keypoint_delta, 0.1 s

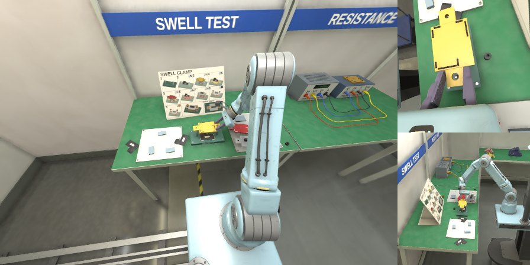R 105 544 533, -69 71 -8, -12 -1 99, 34. Base. Head -8 50. Camera 636, 0 76 65, 100 0 0

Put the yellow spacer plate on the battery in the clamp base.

R503508498497498506499499490 B500500500
